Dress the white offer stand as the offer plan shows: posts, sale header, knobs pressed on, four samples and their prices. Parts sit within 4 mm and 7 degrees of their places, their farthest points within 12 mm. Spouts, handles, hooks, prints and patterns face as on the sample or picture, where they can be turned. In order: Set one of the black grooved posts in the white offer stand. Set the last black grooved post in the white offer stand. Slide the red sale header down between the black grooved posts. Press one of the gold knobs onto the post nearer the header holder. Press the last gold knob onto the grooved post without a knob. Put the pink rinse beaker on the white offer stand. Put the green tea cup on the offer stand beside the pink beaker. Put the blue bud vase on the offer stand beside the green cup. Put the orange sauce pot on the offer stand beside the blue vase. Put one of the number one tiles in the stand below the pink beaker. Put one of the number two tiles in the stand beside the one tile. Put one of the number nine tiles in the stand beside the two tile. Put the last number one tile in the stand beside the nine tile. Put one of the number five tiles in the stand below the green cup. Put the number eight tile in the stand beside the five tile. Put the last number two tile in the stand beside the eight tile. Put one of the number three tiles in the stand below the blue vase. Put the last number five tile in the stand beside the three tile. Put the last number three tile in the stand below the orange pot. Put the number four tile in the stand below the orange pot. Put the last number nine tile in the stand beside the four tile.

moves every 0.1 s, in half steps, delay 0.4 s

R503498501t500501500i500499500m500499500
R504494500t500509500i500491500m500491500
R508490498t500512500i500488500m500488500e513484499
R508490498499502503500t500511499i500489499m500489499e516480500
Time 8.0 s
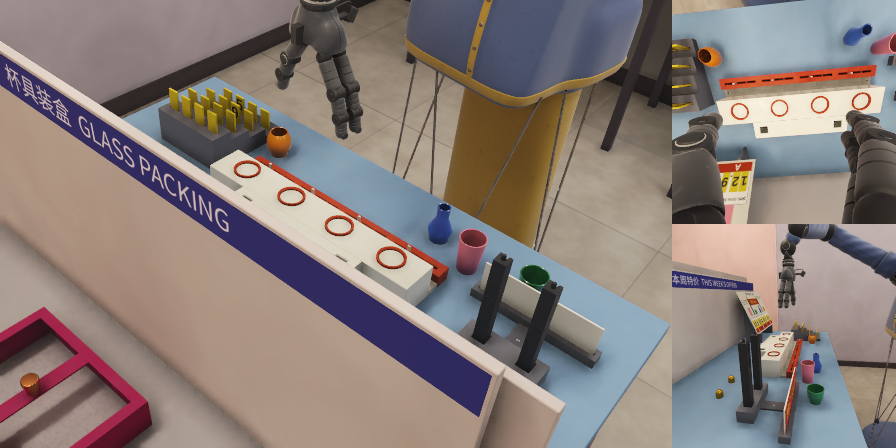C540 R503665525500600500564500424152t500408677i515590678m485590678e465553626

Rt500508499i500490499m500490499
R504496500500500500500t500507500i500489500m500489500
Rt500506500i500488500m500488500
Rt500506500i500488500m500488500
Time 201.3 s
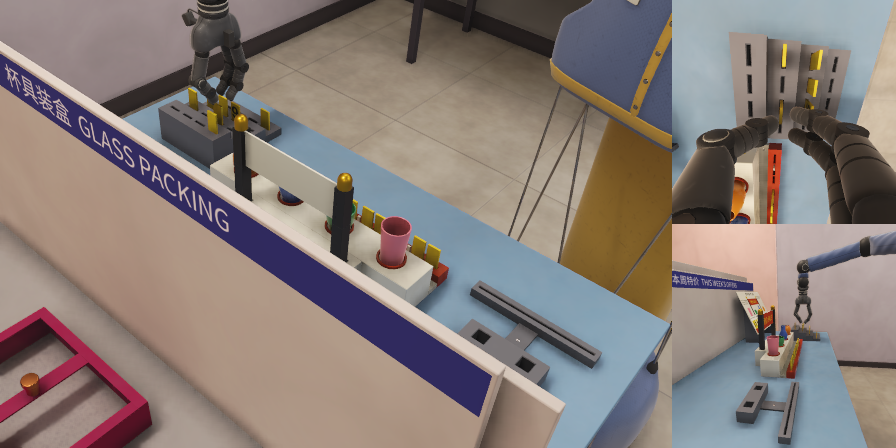C540 R452700588501600501566498575012t500482677i515517678m485517678e509580673

R502508499
R502520499501500502500
R502526499
R504524500t500504500i500496500m500496500
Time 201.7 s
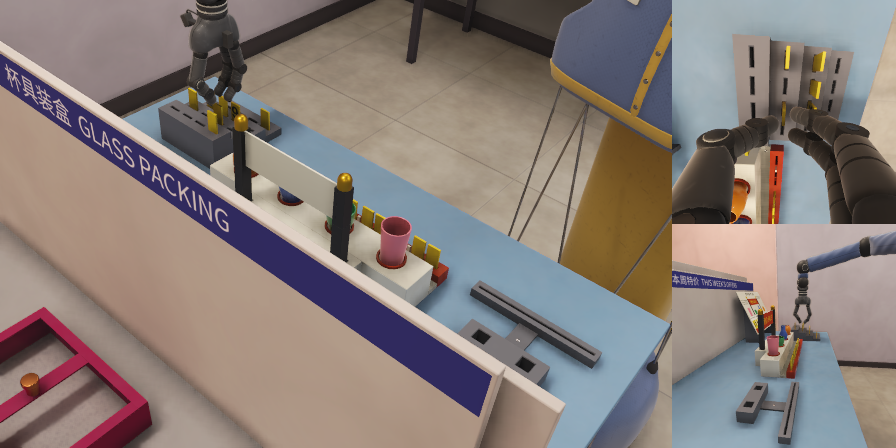C540 R451701588500600501566499575012t500482677i515517678m485517678e509580673

R504514500t500505500i500495500m500495500
Rt500505500i500495500m500495500
R502498499t500505500i500495500m500495500
Rt500505500i500495500m500495500
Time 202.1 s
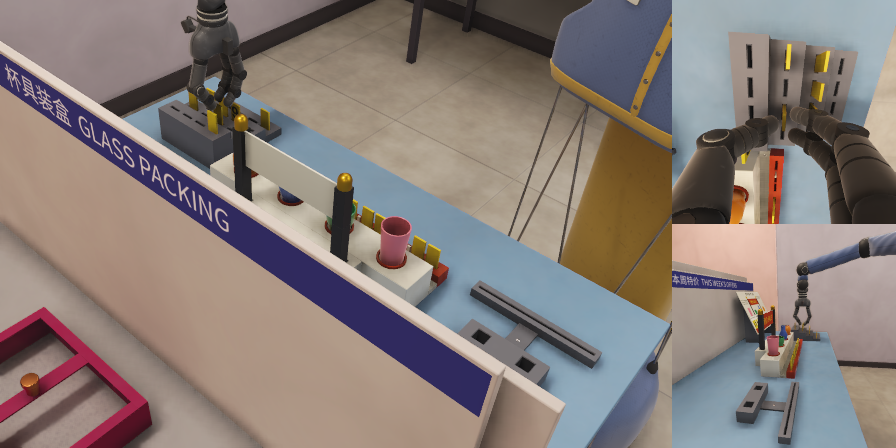C540 R451705588500600502566499575012t500482677i515517678m485517678e508582672

Rt500501500i500499500m500499500
R503494501t500504498i500497498m500497498
R503482501t500508496i500494497m500494497
R503470498t500510495i500493496m500493496
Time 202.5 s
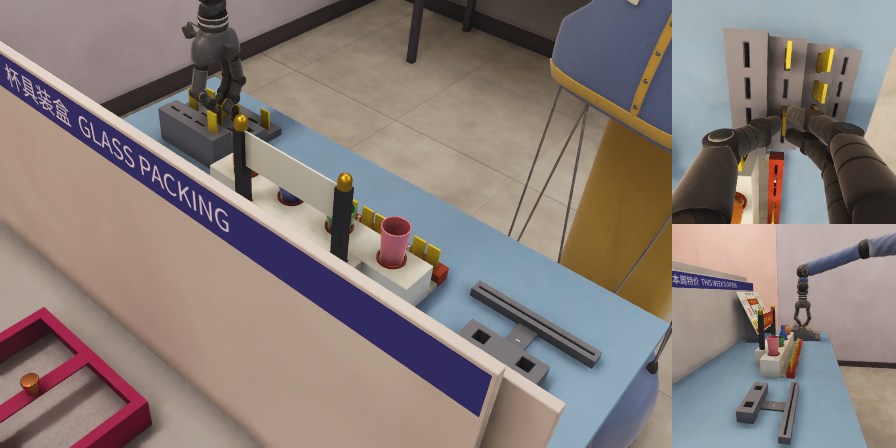C540 R451707588500600501566499575002t500487677i515512678m485512678e508583672

R508458493i500493497m500493497e501484497
R516454488i500492497m500492497e500480493
R534458471502498499500
R553470453
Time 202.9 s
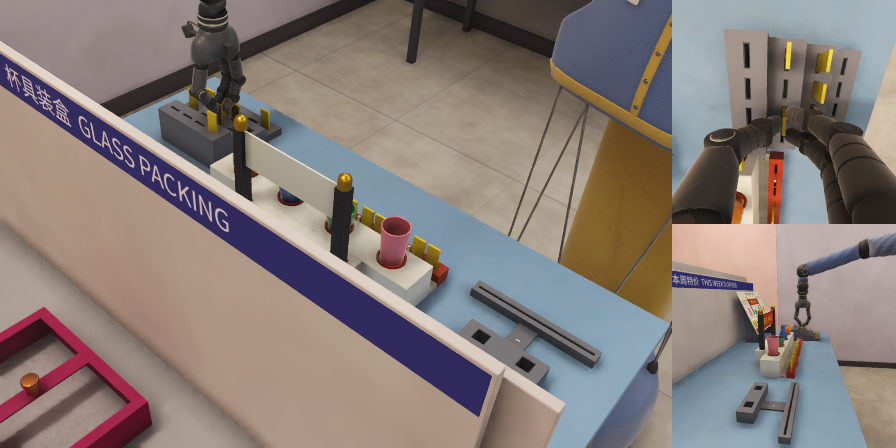C540 R451706588500600501566499575000t500488677i515511678m485511678e508583673

R568482437
R580492430e488494468
R584500426e484494454
R582508427e482502450
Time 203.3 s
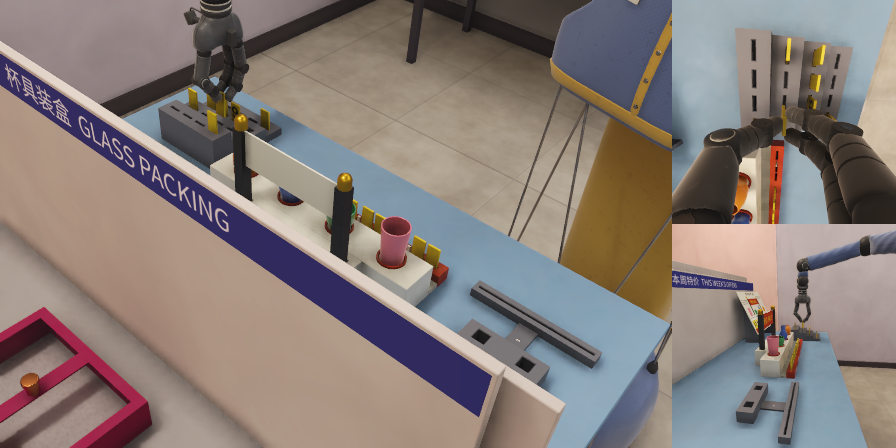C540 R455698585500600502565499576000t500489676i515511678m485511678e509579672

R580518428501502497500e481506448
R578524431e481510444
R569530436e482514446
R559536450
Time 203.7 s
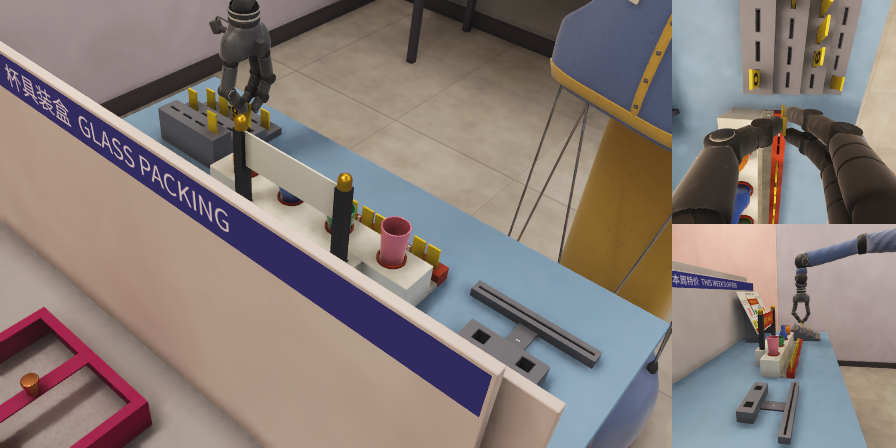C540 R470696570500600502565499576000t500488676i515511678m485510678e506576665

R537534469
R521526485
R509512495
hold
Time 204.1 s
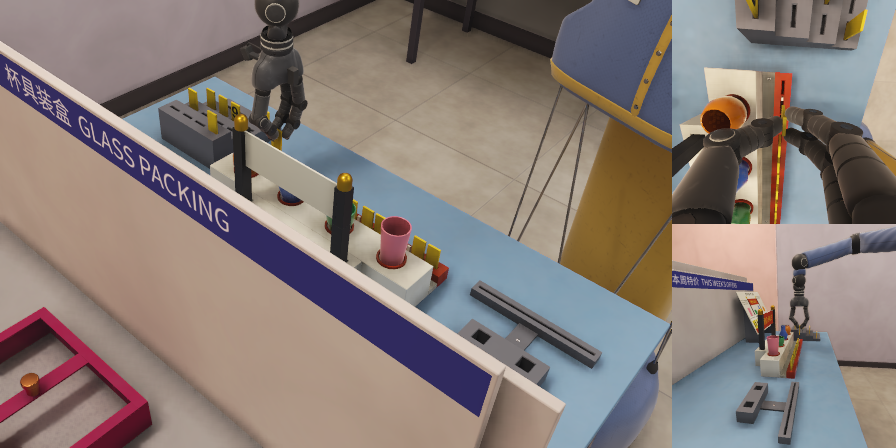C540 R486702555500600503566498575000t500488676i515510678m485510678e502577652

hold
hold
R502500499
R502504499
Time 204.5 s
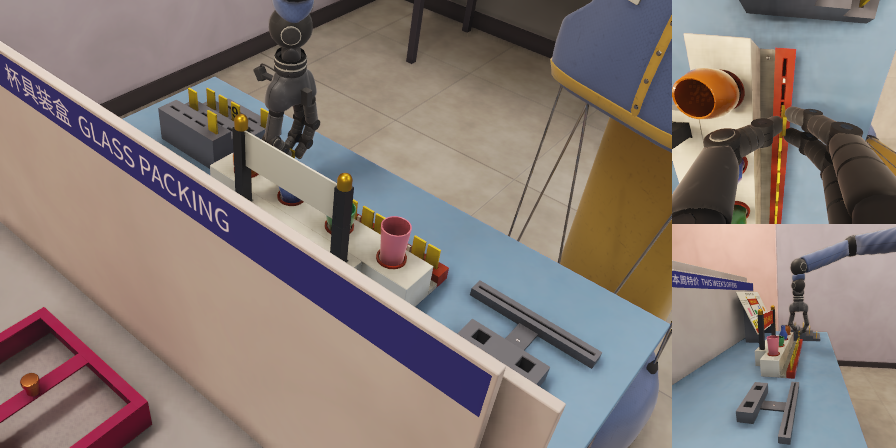C540 R491708550501600503566497575000t500488676i515510678m485510678e501580648

R502508499
R503508501
R503508501501502502500
R502508499
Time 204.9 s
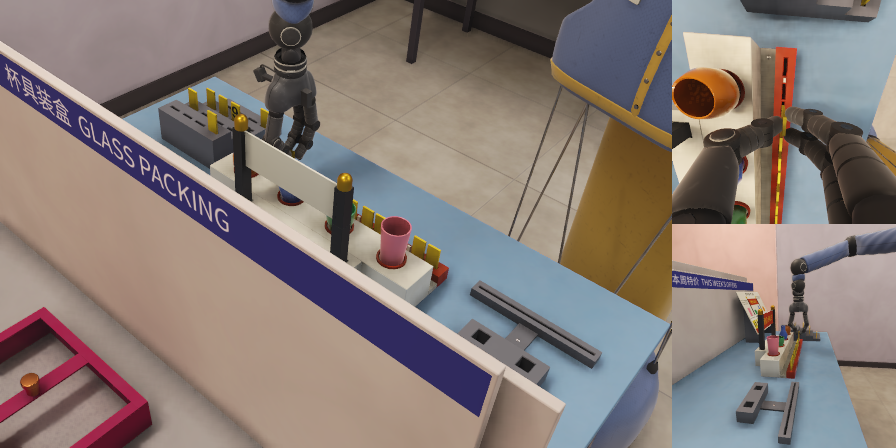C540 R491708550501600502566498575000t500488676i515510678m485510678e501581648

R502508499
R503508501
R504508500
R503508498
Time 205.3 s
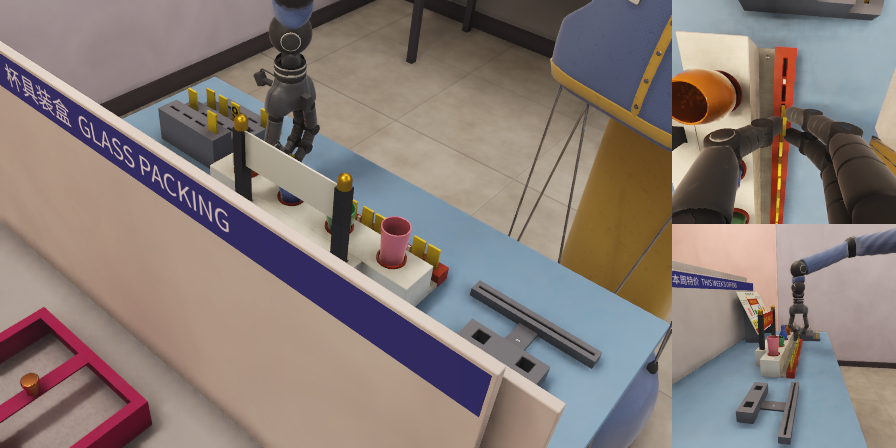C540 R491711550500600503566498575000t500488676i515511678m485510678e500582647

R502508499
R503508501
R503508501
R502504499
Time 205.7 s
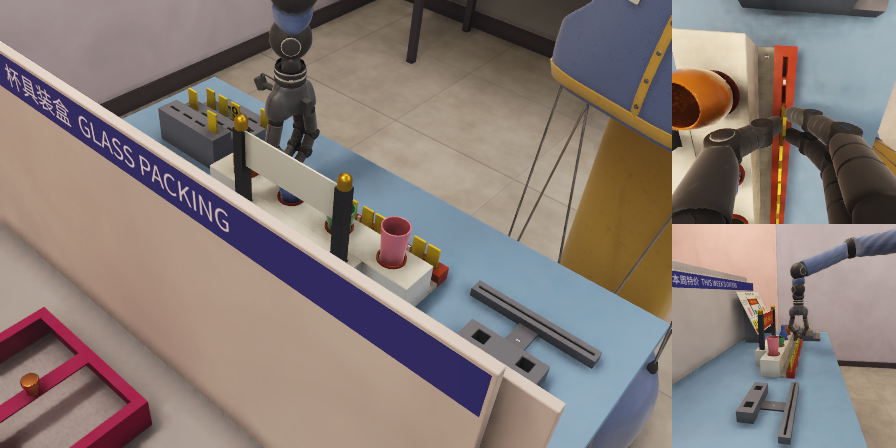C540 R491713550500600503566498575000t500488676i515511678m485510678e500583647

R502500499
hold
hold
Rt500505498i500496499m500495499
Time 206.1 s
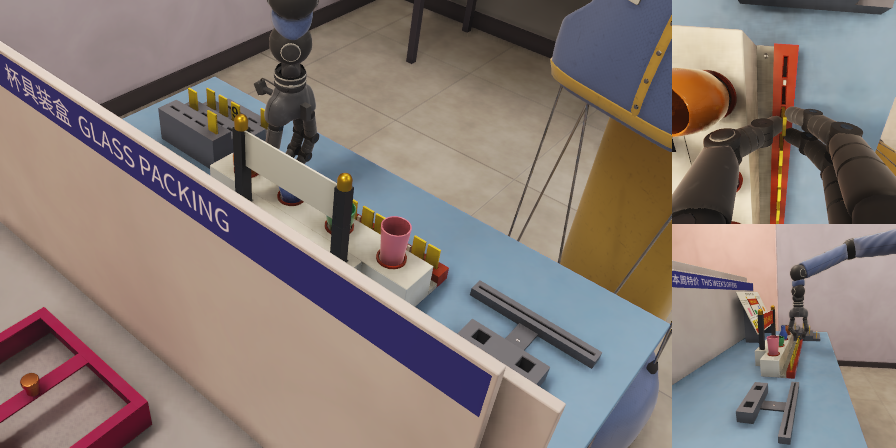C540 R491716550500600503566498575000t500488676i515511678m485510678e500585646

R502496499t500501500i500499500m500499500
R502494499t500499500i500501500m500501500
R504492500t500498500i500502500m500503500
R504484500t500497499i500504499m500504499
R500472500t500496500i500504500m500504500e503484505
R496460505
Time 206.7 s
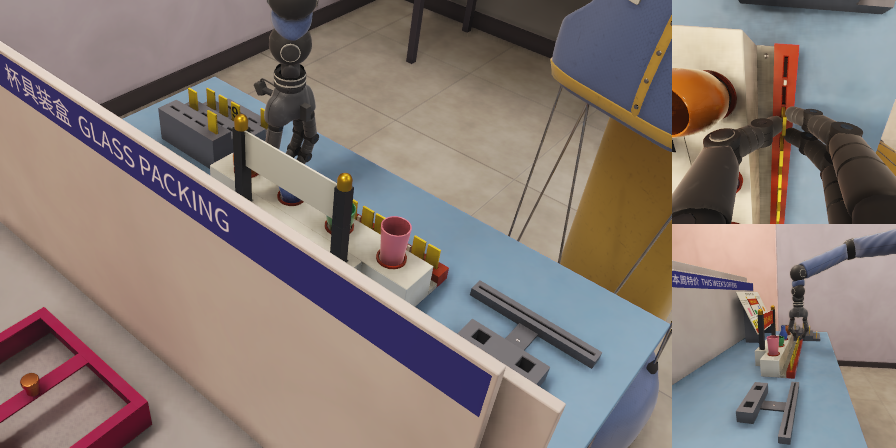C540 R491716550500600503566498575001t500488676i515511678m485511678e500585646

R488456512i500502500m500502500
R469456530t500498500
R451458547i500501500m500501500
R438462557e516486551
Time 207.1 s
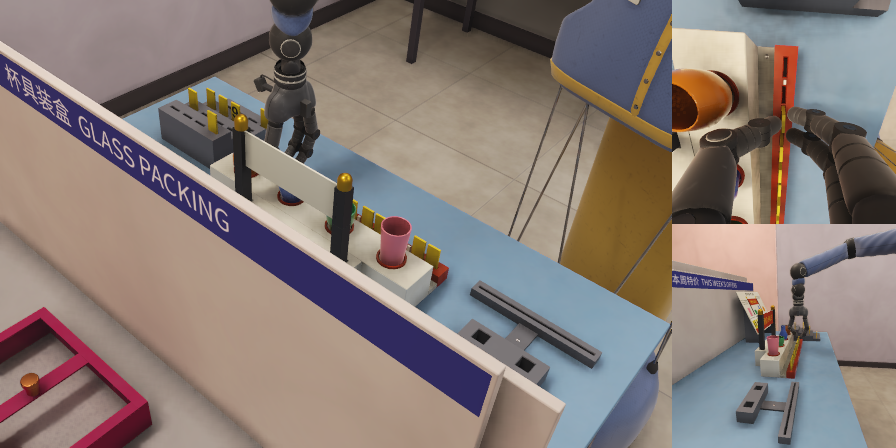C540 R491713550500600503567498575007t500484676i515514678m485514678e500583647

R432468563500498500500
R429472565
R428476567
R428478567e513500539
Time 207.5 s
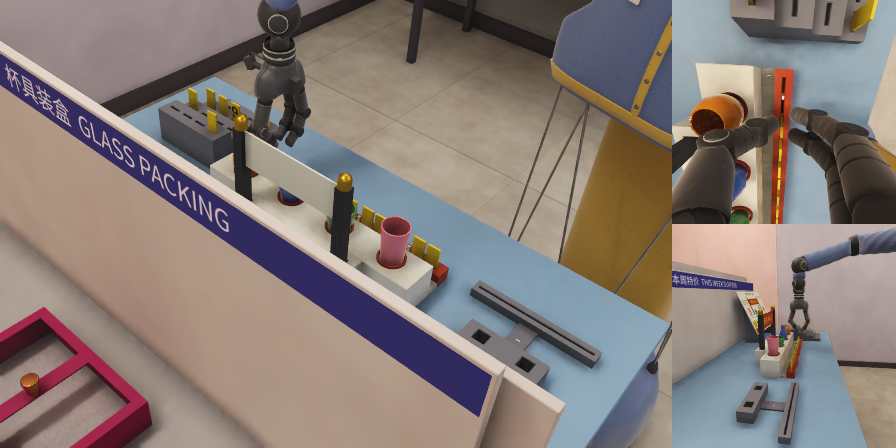C540 R484704557500600503566498575012t500482676i515516678m485516678e502579654

R427482566e512500532
R428486567e510504529
R426490568499500503500e508504521
R425494567
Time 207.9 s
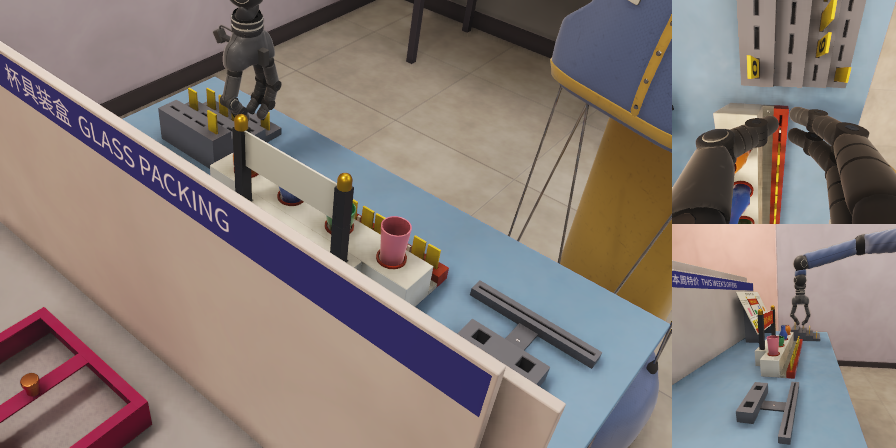C540 R468698571501600502566498575012t500481676i515516678m485516678e506578665

R430498566
R439506559
R451514547
R469518530501500502500
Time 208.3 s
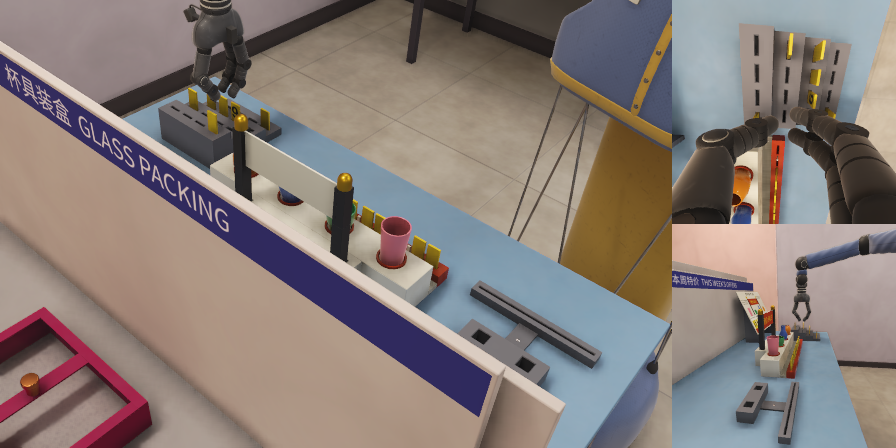C540 R452696586501600502566498575012t500481676i515516678m485516678e509578672

R487516514
R498508504
hold
hold
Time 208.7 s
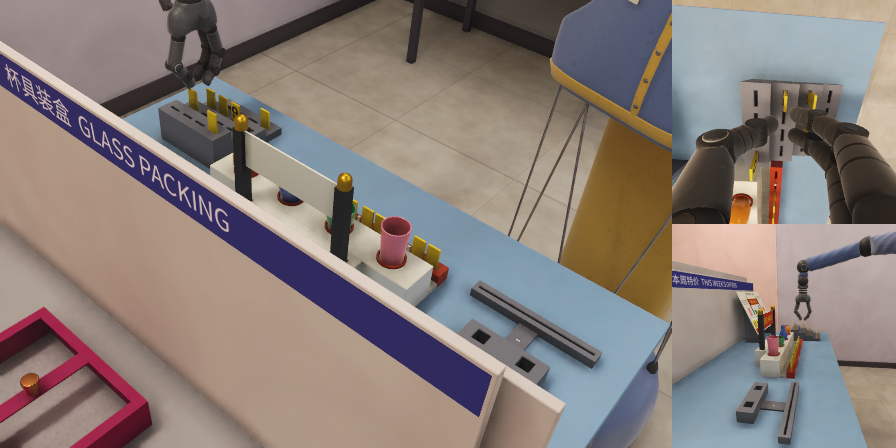C540 R438698599501600501566499575012t500481676i515516678m485516678e510580674

hold
R503510501
R503522501
R504528500e494510490
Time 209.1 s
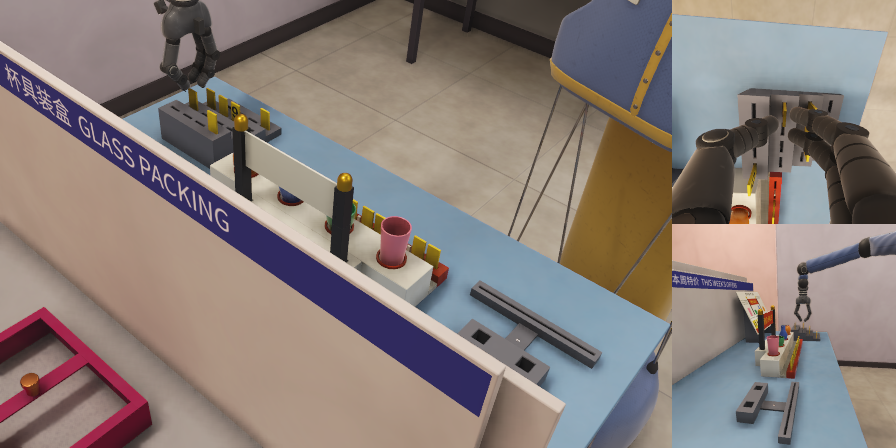C540 R436701601500600502566498575012t500481676i515516678m485516678e509581674

R503524498t500504500i500496500m500496500
R503512498t500505500
R504502500i500495500m500495500
R504498500t500505500i500495500m500495500
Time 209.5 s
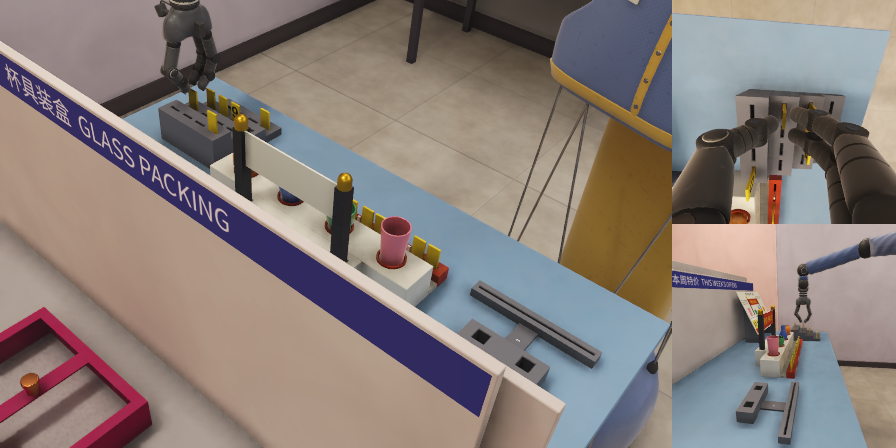C540 R436703602500600502566499575012t500481676i515516678m485516678e509582674

Rt500505500i500495500m500495500
Rt500499500i500499500m500498500
R502494499t500503498i500498498m500498498
R502484499t500507496i500495497m500495497
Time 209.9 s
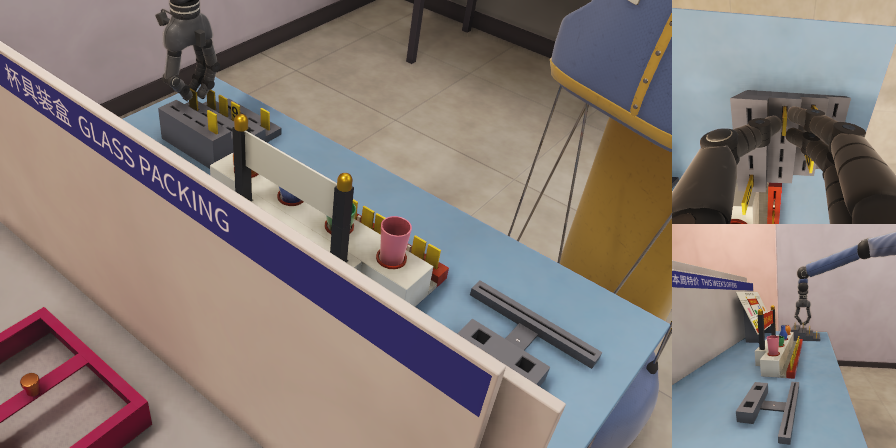C540 R436707601500600502566499575004t500486676i515513678m485513678e508583673

R503470498t500511495i500493497m500494497
R509458495498500501500t500509496
R516454488m500494498
R536460474497500502500t500507497i500495498
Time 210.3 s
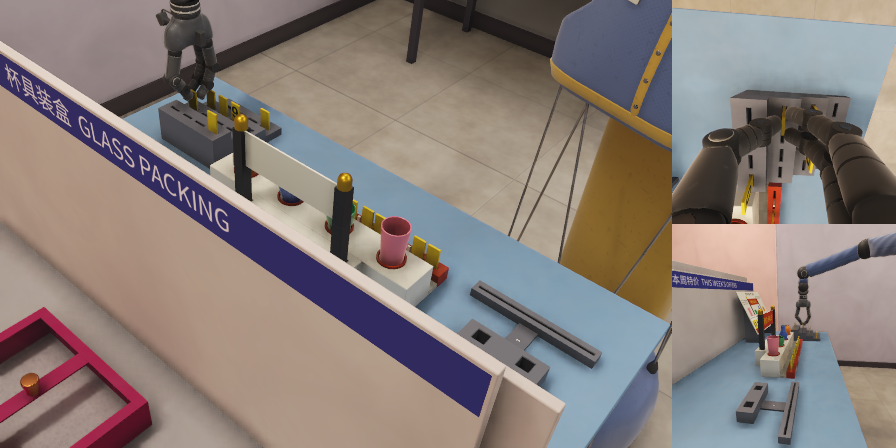C540 R436707601500600502566499575002t500486677i515511678m485511678e508583673

R558470457495500503500t500505498i500496498m500495498
R573480443494500506500t500506498i500496499e507500517
R582488434494498506500e504496507
R587498431493500504500t500505498e501502502
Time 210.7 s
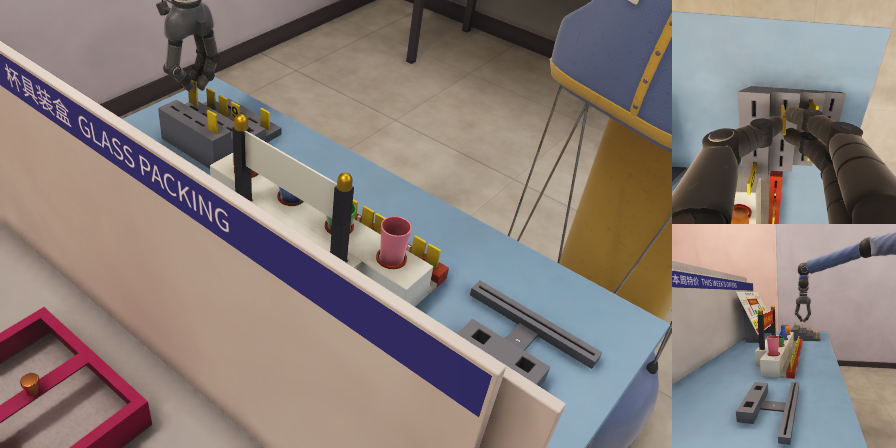C540 R437700600499600501566500575000t500488676i515510677m485510678e510581675

R589504430493500504500t500506498i500495498e499510503
R586508433491500505500t500507497i500494498m500494498e498510501
R588512432491500505500t500508496i500494497m500493497
R586516433491500505500
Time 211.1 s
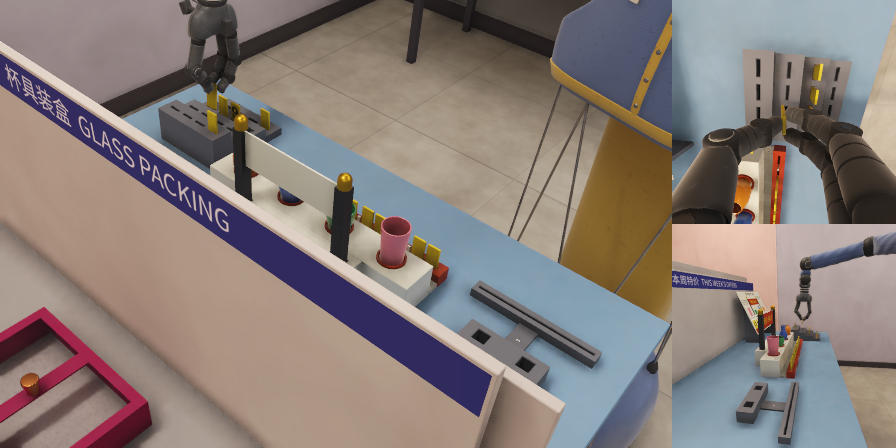C540 R451696588495600497565505576000t500488676i515510678m485511678e512579679

R583522435493500504500t500507498i500495498m500494498
R574530441493500504500t500508497i500494498m500493497e487512478
R563534449493500504500t500507498i500495499m500494498e488512479
R543532470t500508497i500494498m500493498
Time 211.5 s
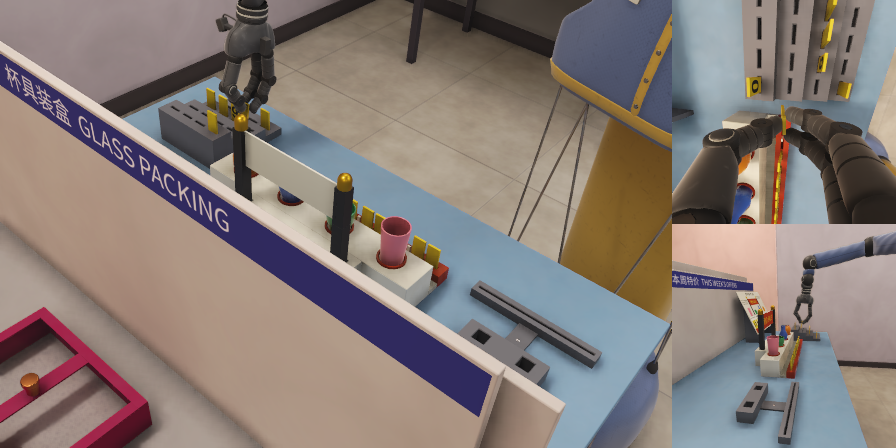C540 R470698573491599492565512575000t500488676i515510678m485511678e511580678

R523524484496498500500t500507497m500494498
R509512495t500506498i500495498
Rt500505498i500496498
hold
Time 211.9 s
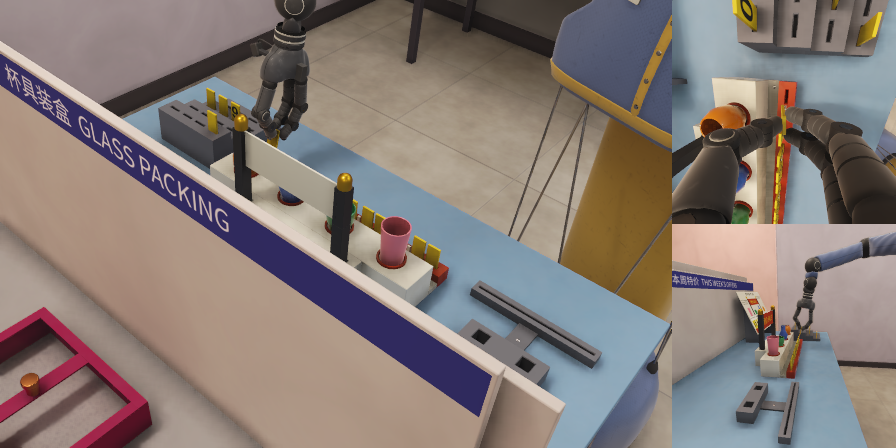C540 R485705560487598487564518574000t500488676i515510678m485511678e508583672

Rm500495498
hold
R502502499500504500500
R504506500500508500500
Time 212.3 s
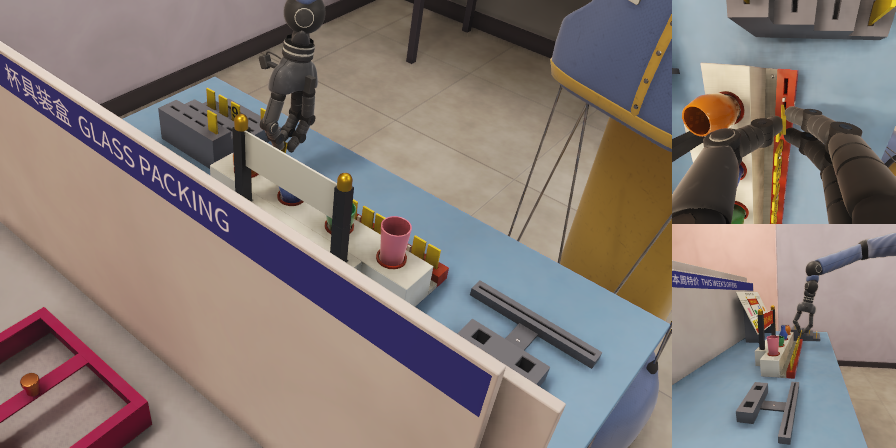C540 R488708558487598485564520574000t500488676i515510678m485511678e507585671

R504508500500508500500
R503508501500506500500
R502510499500506500500
R504510500
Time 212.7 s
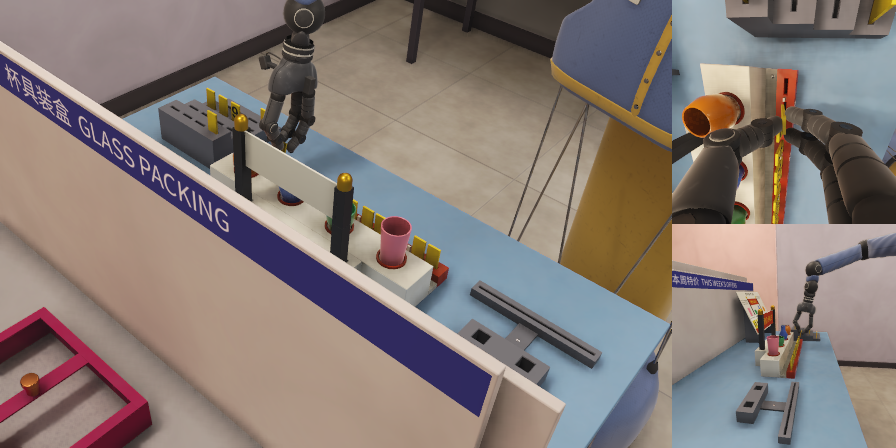C540 R488709558487598486565520573000t500488676i515510678m485511678e507585671

R504508500500502500500
R503508501
R501506497
R499500494
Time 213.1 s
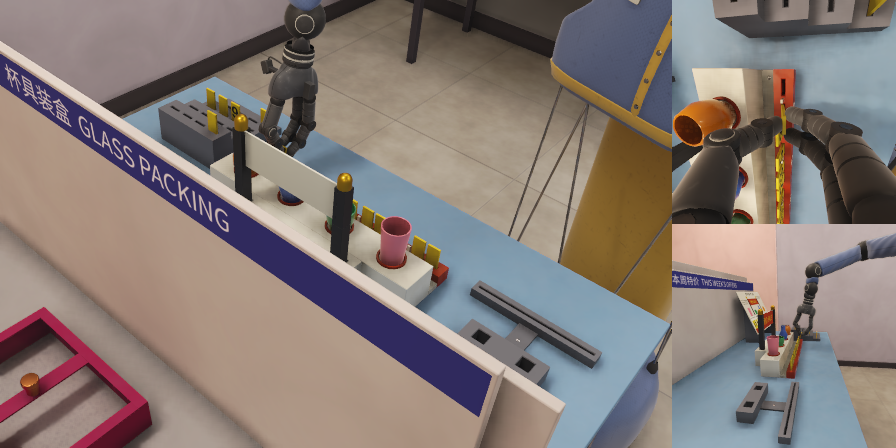C540 R488712558486598486569520570000t500488676i515510678m485511678e507586670

R497498490
R495502491
R496504493
R499506494
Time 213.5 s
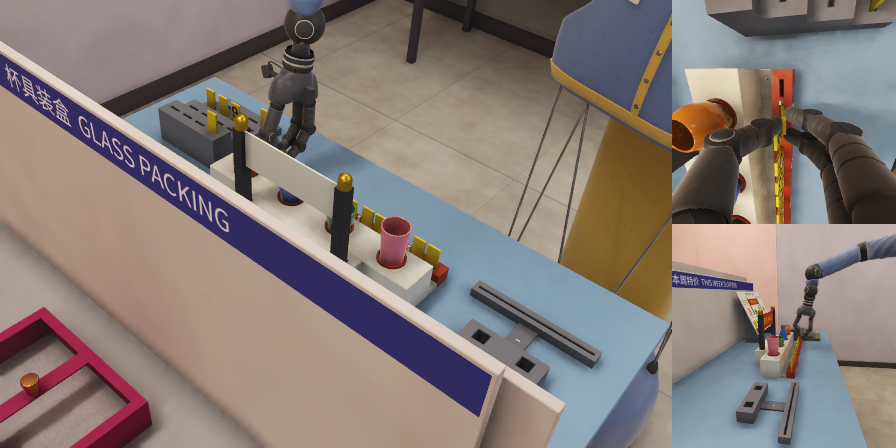C540 R488714558486598486569520569000t500488676i515510678m485511678e506587670

R500506496
R501502497
hold
hold
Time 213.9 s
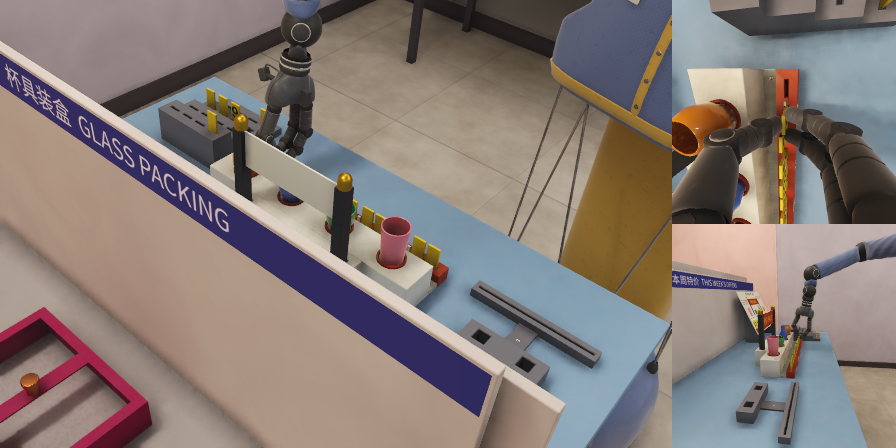C540 R486715556486598486569519569000t500488677i515510678m485511678e506588668

hold
Rt500505498i500497499m500496498
R502496499t500502500i500499500m500499500
Rt500499500i500501500m500501500
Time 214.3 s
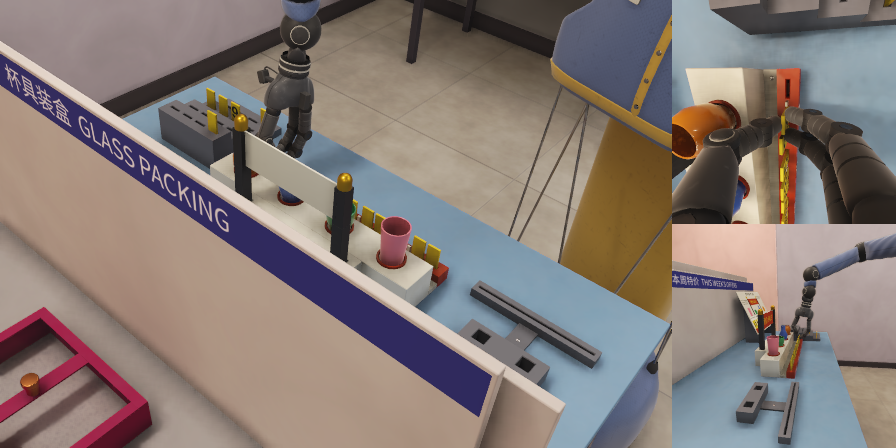C540 R486716556486598486569519569000t500487677i515510677m485511678e505588667

R502492499t500498500i500502500m500502500
R504482500t500497500i500503500m500503500e503490505
R505472501500504500500t500496500i500505500m500504500
R501466506499520498500i500504500m500504500
R495466515498538497500i500503500
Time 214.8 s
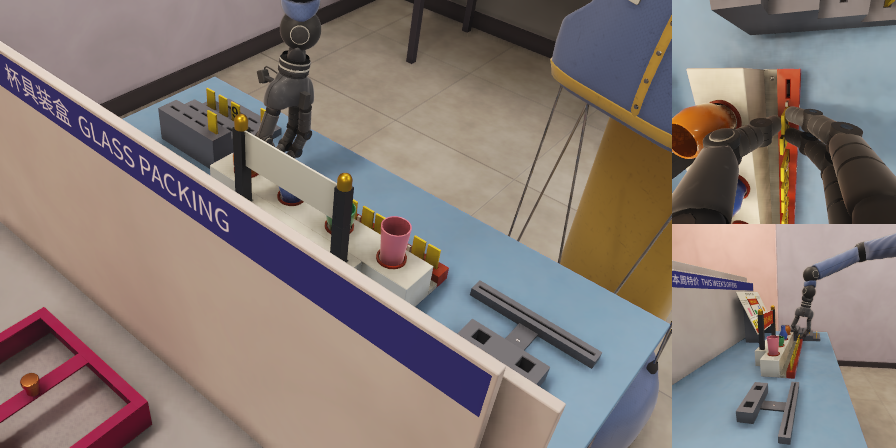C540 R486716556486598486569520569003t500486677i515511678m485512678e505588667

R490472522498552497500i500502500m500502500
R486480527497560495500e505500513
R482486529495564496500e506500515
R480488530495566496500e505502513
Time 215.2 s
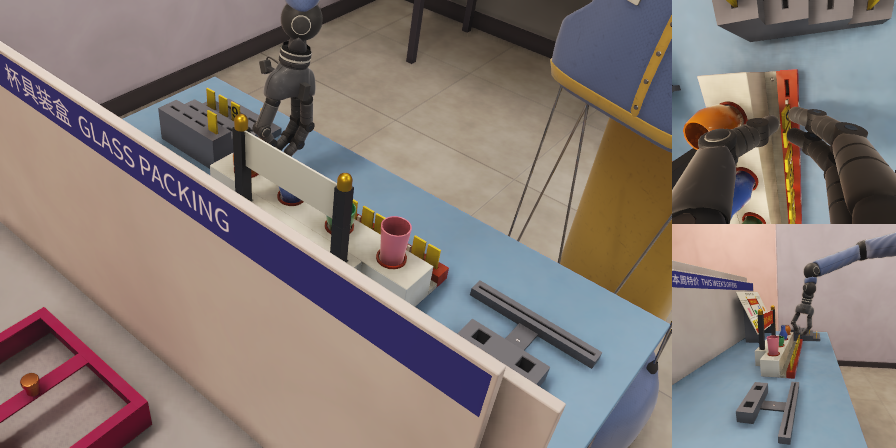C540 R486710557486598487576519562011t500482677i515515678m485516678e506586668

R480488530497566495500
R482488529497564495500
R482490529497564495500
R481490532497564495500e504504511
